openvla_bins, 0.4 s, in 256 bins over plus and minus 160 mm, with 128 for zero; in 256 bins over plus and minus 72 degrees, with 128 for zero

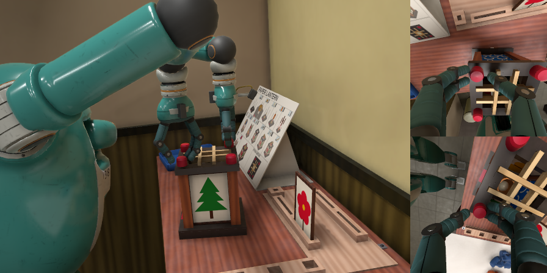R -60 46 928, 7 96 27, 89 -19 41, 30, tips 0 -24 145, 12 24 146, -12 23 146. L 63 6 1036, 9 96 28, -8 28 -96, 31, tips 0 24 145, 12 -24 146, -12 -23 146. Base. Camera 506, -9 -96 -27

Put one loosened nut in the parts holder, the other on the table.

128 129 129 134 216 153 58 128 129 128 128 126 128 128 126 128 127 128 129 136 215 153 59 128 127 128 128 130 128 128 130 128 128 128 128
